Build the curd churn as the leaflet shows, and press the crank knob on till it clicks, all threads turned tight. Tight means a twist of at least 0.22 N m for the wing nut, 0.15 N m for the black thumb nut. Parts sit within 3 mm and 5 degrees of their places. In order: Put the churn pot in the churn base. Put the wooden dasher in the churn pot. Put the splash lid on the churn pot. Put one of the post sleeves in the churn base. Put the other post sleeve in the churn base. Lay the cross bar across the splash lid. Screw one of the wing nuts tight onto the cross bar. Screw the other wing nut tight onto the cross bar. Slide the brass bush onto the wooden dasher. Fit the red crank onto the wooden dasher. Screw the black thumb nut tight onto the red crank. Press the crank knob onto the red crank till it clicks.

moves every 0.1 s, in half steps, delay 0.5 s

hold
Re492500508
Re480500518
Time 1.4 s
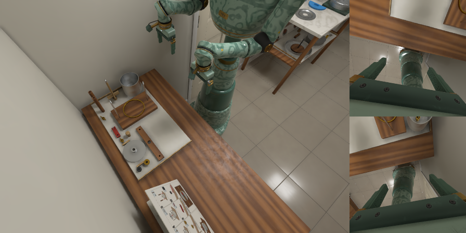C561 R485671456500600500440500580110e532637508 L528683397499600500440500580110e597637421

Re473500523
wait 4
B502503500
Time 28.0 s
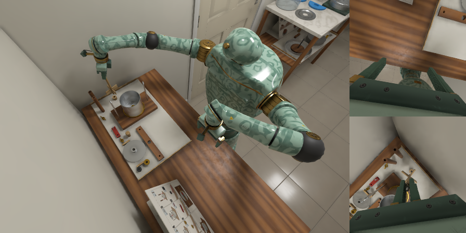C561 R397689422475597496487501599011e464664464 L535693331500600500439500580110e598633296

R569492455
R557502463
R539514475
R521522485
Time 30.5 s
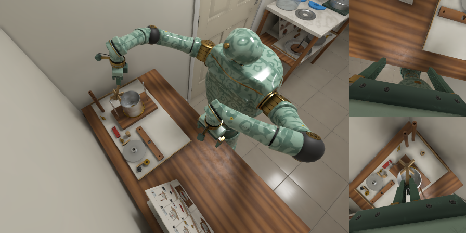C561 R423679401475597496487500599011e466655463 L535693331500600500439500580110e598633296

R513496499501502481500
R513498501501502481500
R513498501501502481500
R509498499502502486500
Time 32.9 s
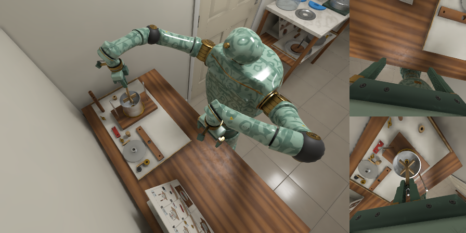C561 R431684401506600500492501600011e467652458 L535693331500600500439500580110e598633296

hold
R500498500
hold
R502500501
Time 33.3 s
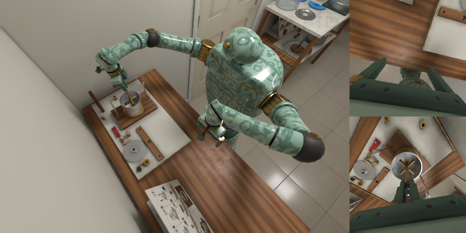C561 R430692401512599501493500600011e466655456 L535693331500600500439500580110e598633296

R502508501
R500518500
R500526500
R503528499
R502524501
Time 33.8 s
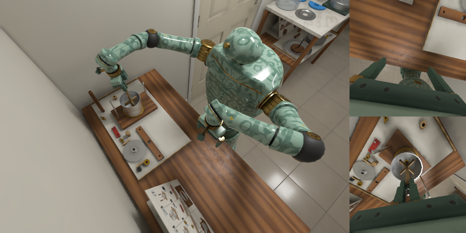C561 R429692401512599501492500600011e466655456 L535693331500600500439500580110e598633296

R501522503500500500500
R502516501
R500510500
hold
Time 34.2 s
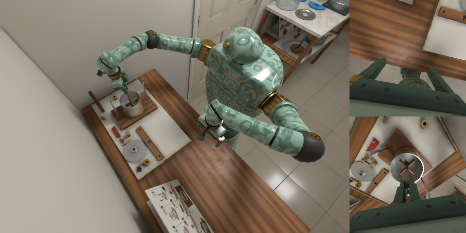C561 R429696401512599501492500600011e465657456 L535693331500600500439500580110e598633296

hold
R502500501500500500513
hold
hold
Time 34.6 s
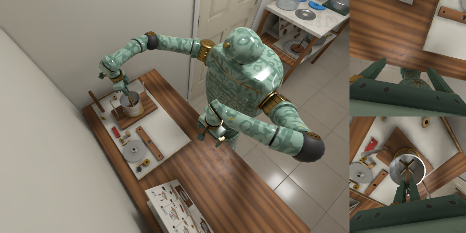C561 R429701400512599501492500600011e464660458 L535693331500600500439500580110e598633296

hold
hold
hold
R502470501
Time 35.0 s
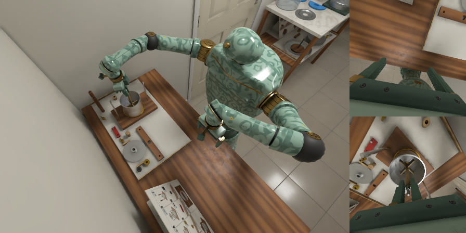C561 R429702400512599501492500600024e464661458 L535693331500600500439500580110e598633296

R501440498499498502503
R504428486500496504500
R506436470499492508504
R507480436498484516500
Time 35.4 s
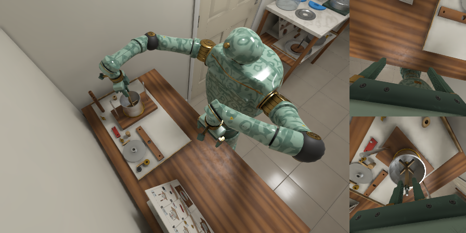C561 R429702400512599501492500600024e464661458 L535693331500600500439500580110e598633296

R509530406497478523505
R510556392496476526500
R512562392493474527504
R512564392489474528500
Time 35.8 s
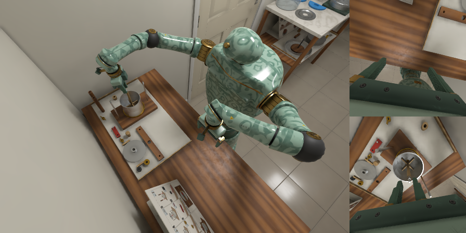C561 R430690398510599501490500599031e466655455 L535693331500600500439500580110e598633296

R512564392487474527505
R512566392487474527500
R512564392487474527505
R512562397485474526500
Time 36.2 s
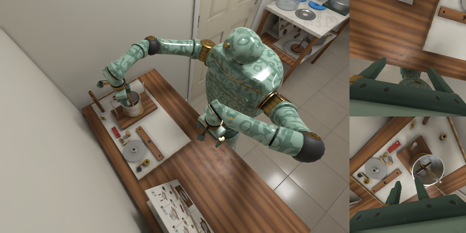C561 R431696378493600499474499597040e466657444 L535693331500600500439500580110e598633296

R512560408484476524500
R509558426486482518500
R508554443490486513500
R506546464492490508500
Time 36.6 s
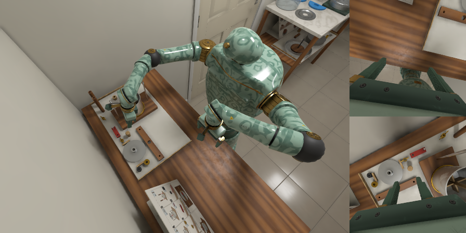C561 R434710355475596488456500590050e467667432 L535693331500600500439500580110e598633296

R503536482495494507503
R500520494
hold
R500500500498500499500
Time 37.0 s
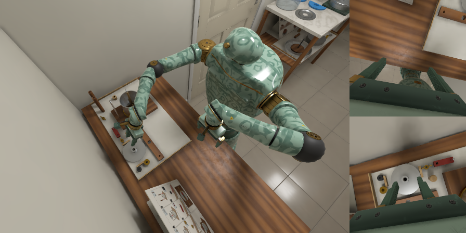C561 R436723336464590475442500582050e470677421 L535693331500600500439500580110e598633296

hold
hold
hold
R501512503
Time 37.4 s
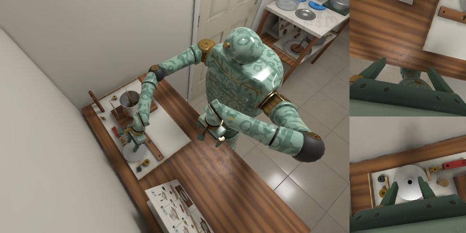C561 R436729332462588471439500579053e472682419 L535693331500600500439500580110e598633296

R501528503
R499538502
R499540502
R502536501
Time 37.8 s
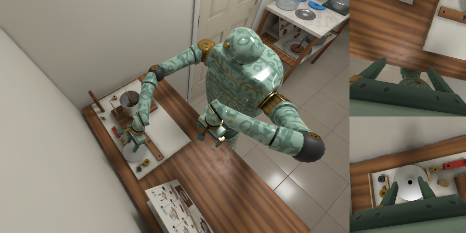C561 R436729332462588471439500579053e472682419 L535693331500600500439500580110e598633296

R502530501
R500522500
R502516501
R502508501
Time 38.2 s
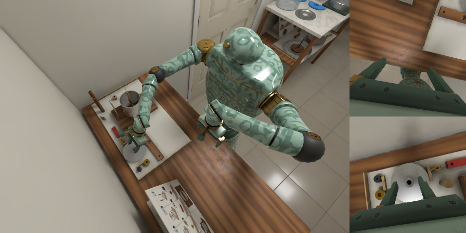C561 R436736332462588471439500580053e472685419 L535693331500600500439500580110e598633296

hold
hold
R502500501500500500460
R502500501500500500460
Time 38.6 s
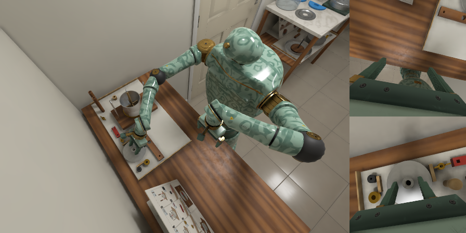C561 R436742332462588471439500579053e473689419 L535693331500600500439500580110e598633296

R500498500500500500460
R500498500500500500471
hold
hold
hold
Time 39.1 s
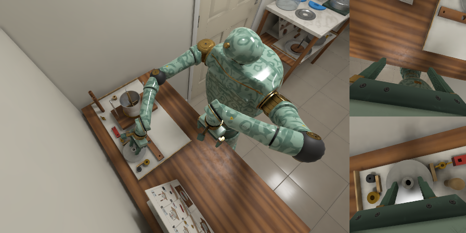C561 R436743332462588471439500579053e473689419 L535693331500600500439500580110e598633296

hold
R502470501
R501440503
R501420509
R499410517
R497402533
R496396550e478442549
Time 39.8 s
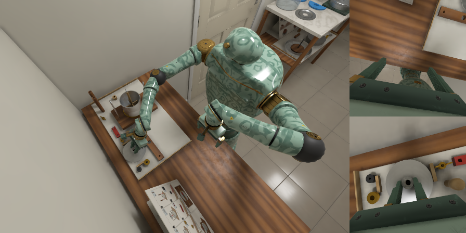C561 R436743332462588471439500579029e473689419 L535693331500600500439500580110e598633296

R493402569
R492414581
R490426591
R489430599
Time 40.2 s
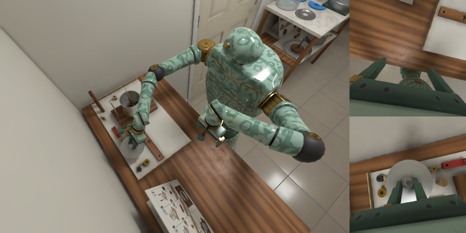C561 R436727334462588471439500579029e471682421 L535693331500600500439500580110e598633296

R490434602
R490434602
R490434602
R491436600
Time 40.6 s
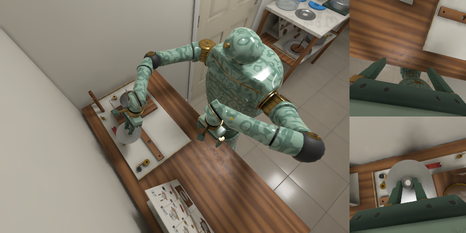C561 R435706348462588470439501579029e466671435 L535693331500600500439500580110e598633296

R491444596
R490454591
R492478581
R494502567
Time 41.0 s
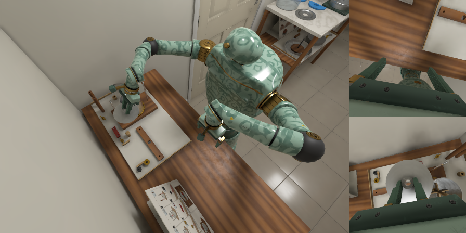C561 R433692370462588470439501579029e464665455 L535693331500600500439500580110e598633296

R497522540
R498530516
R500520504
hold
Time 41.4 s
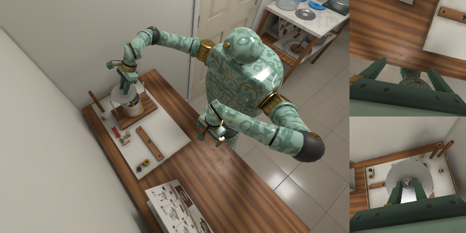C561 R430680391462588470439501579029e466661472 L535693331500600500439500580110e598633296

hold
hold
R502510501
R503522499
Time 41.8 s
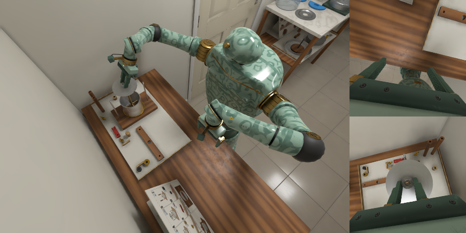C561 R429683400462588471439501579029e468664480 L535693331500600500439500580110e598633296

R502530501
R502536501
R502542501
R502546501
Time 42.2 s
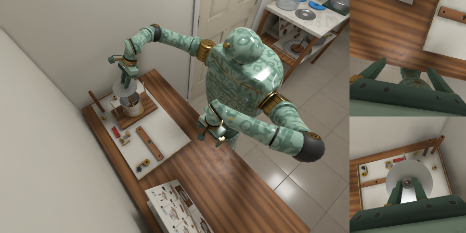C561 R429684401463588471439501579029e468665481 L535693331500600500439500580110e598633296

R500548500
R500548500
R500542500
R502536501
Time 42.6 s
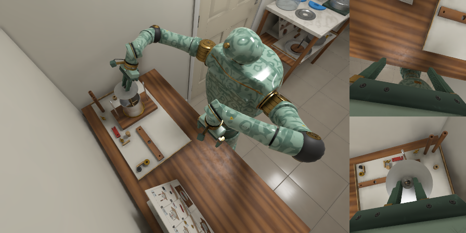C561 R429691400462588471439500579029e468668482 L535693331500600500439500580110e598633296

R502530501
R502524501
R502516501
R502510501
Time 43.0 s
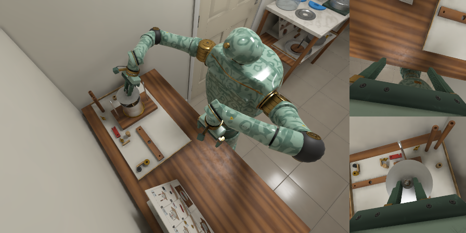C561 R429702400463588471439500579029e468672484 L535693331500600500439500580110e598633296

R502504501
hold
hold
R500500500500500500513
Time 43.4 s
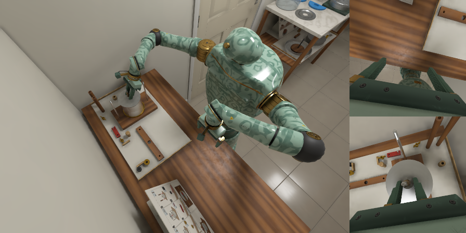C561 R429708400462588471439500580029e469675485 L535693331500600500439500580110e598633296

hold
hold
hold
hold
hold
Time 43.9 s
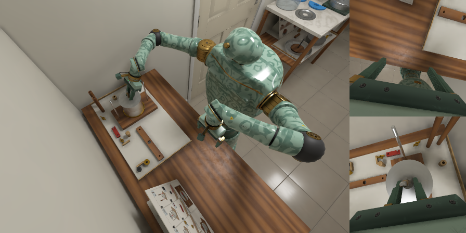C561 R429711400462588471439500579029e469676485 L535693331500600500439500580110e598633296

R502472501
R502442501
R500420500
R497412503
R476414505499502502500
R451426508496506505497
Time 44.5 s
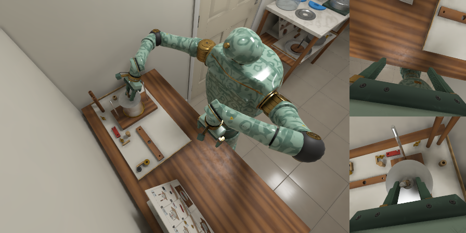C561 R429711400462588471439500579042e469676485 L535693331500600500439500580110e598633296

R419466512494510510500
R394504517492512514500e497508492
R382526518489514515500
R384532519491514518500
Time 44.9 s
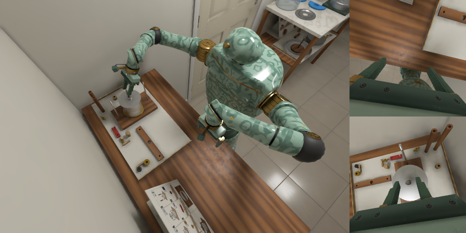C561 R429695401462588471439501579042e468670483 L535693331500600500439500580110e598633296

R386534520491514518500
R386534520491516518497
R392534520493514517500
R402536518496512516500
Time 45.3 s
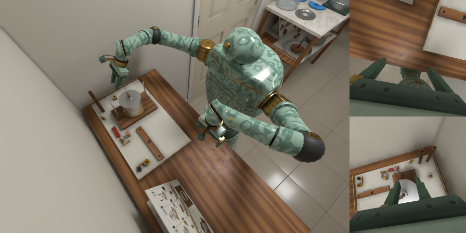C561 R412687403456584470444501583039e467668479 L535693331500600500439500580110e598633296

R420536515495510513500
R439536512495508511500
R459536509498506510500
R479532504
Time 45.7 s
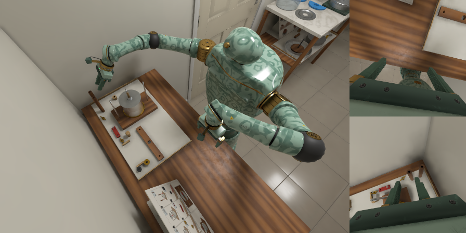C561 R386694407444577469454501589036e465673474 L535693331500600500439500580110e598633296

R493520501
R499506502499502502500
hold
hold
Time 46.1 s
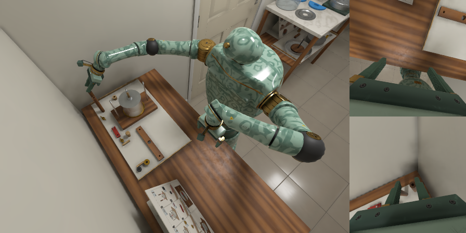C561 R368702410436571471460501592036e463677464 L535693331500600500439500580110e598633296

R500514500
R500528500501500503500
R502536501
R502538501
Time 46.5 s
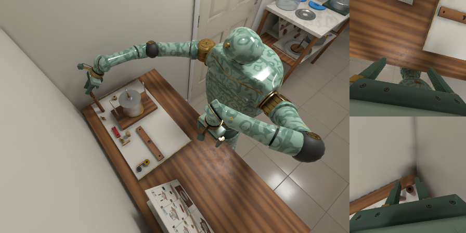C561 R365706410433569472462501592036e463679463 L535693331500600500439500580110e598633296

R502536501
R500530500
R500524500
R502516501
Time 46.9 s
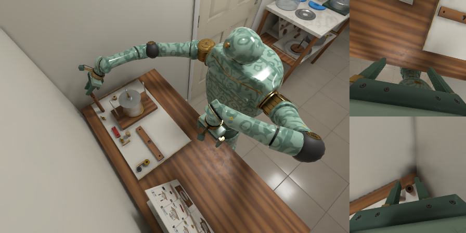C561 R365708410433569472462500593036e463680464 L535693331500600500439500580110e598633296

hold
hold
hold
R500500500500500500464
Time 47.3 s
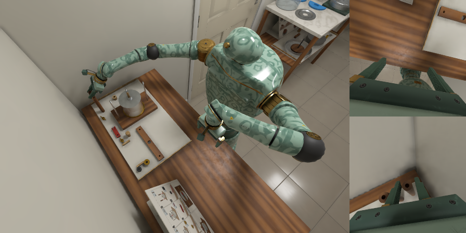C561 R365717411433568473462500593036e464684464 L535693331500600500439500580110e598633296

hold
hold
R502498501
hold
hold
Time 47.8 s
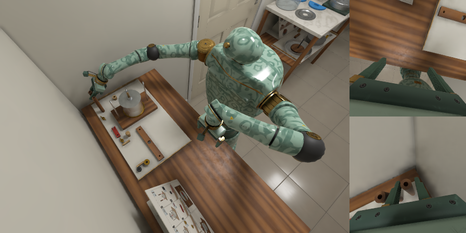C561 R365720411432568472462500593036e464685464 L535693331500600500439500580110e598633296

R500472500
R503442499e497470503
R518426499501498498500
R536420497502496494500
R561420495505492489500
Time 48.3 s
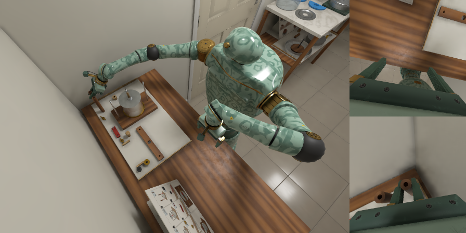C561 R365720411432568473462500593021e464685464 L535693331500600500439500580110e598633296

R584424491505490487500
R595428490506490485500 L502500501
R598434489507488483500
R602434488509488484500
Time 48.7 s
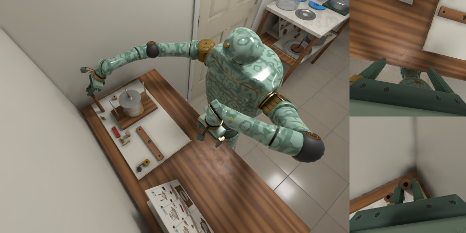C561 R367710410433569472461500592021e464680466 L535693331500600500439500580110e598633296

R603436491509488484500
R603436491509488484500
R602434490509490484500e507452503
R593440489508490486500
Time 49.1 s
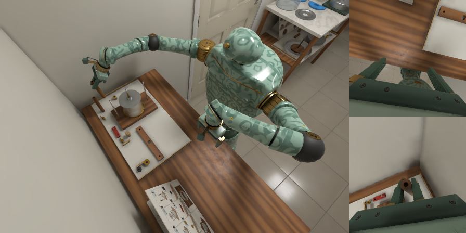C561 R383693409440575471456500590021e465674473 L535693331500600500439500580110e598633296

R588444491508490486500
R575452492507492488500
R561460493506494490500
R547470496506494492500
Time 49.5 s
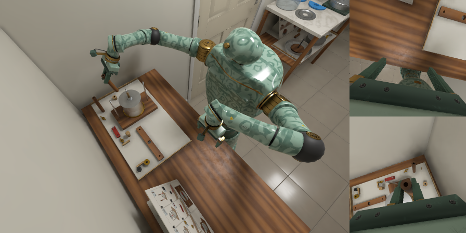C561 R403681407450582471449500586021e467666477 L535693331500600500439500580110e598633296

R536478496504496495500
R520486498
R506494500501498498500
hold
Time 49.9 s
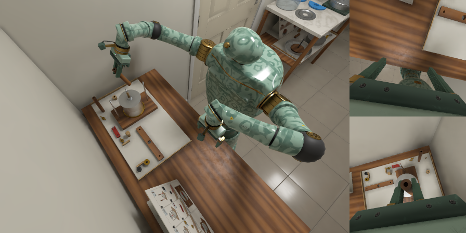C561 R425667404461588473442500581021e468657477 L535693331500600500439500580110e598633296

hold
B500501499
B498502490
B494505473
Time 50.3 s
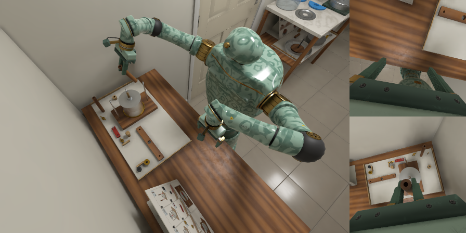C561 R432662404465590474440499580021e469652476 L535693331500600500439500580110e598633296

R503498503 B490508456
B487510445
B487511442
B487510444
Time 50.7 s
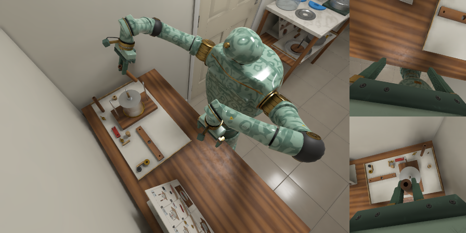C561 R432662404466590474439500579021e470652476 L535693331500600500440500580110e598633295

B490508456
B493505471
hold
hold
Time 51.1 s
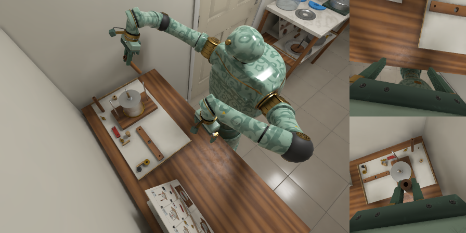C561 R437662423463590478449500586021e482652490 L530693339500600500450500586110e588633296

hold
hold
hold
R505494472495492511500
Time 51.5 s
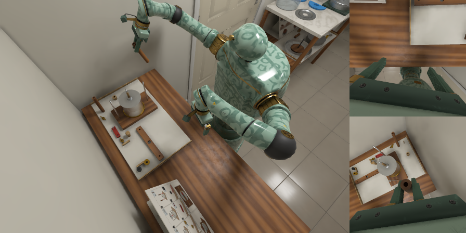C561 R445662444460590483461500592021e499652504 L525693348500600500462500592110e577633297

R506492438491484522500
R508492417487478527500
R510492407481476529500
R511498411482478527500
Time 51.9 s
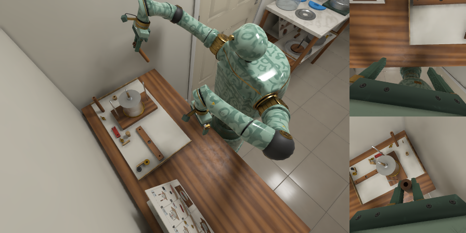C561 R445662444460590484462500592021e499652504 L525693348500600500462500592110e577633297

R512506425484482524500
R509516447489486517500
R505522472492490510500
R503516488
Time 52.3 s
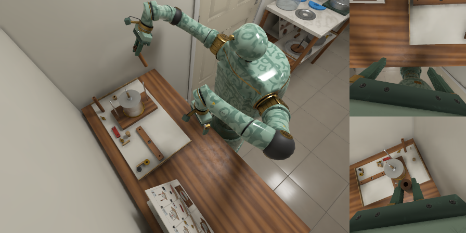C561 R446661435452585477455499589021e497655503 L525693348500600500462500592110e577633297

hold
hold
hold
hold
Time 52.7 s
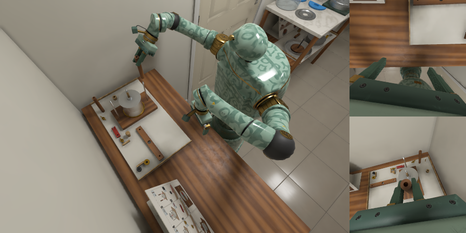C561 R448662418442571460442499581021e494661500 L525693348500600500462500592110e577633297

hold
R501498503
hold
hold
hold
